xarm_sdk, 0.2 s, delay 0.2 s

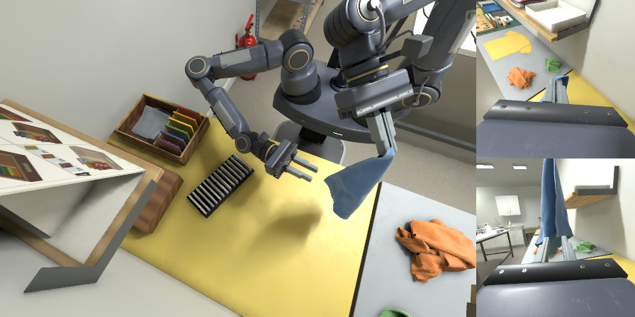R 459 -4 204, 19 95 23, 98 -20 0, 24. L 466 76 437, 57 63 -53, 74 -67 0, 2. Base. Camera 740 -70 801, -36 -21 -91, -43 90 -4
right.set_servo_cartesian([459.0, -4.2, 203.7, 0.9, -76.9, -102.3])
right.set_gripper_position(182)
left.set_servo_cartesian([465.8, 76.0, 436.9, -179.8, -58.2, 48.0])
left.set_gripper_position(13)
base.move(0.0, 0.0, 0.0)

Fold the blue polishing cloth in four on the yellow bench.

right.set_servo_cartesian([463.9, 17.6, 208.0, 0.8, -77.0, -102.3])
left.set_servo_cartesian([465.8, 76.1, 437.0, -179.8, -58.2, 47.9])
left.set_gripper_position(0)
base.move(0.1, 0.0, 0.0)
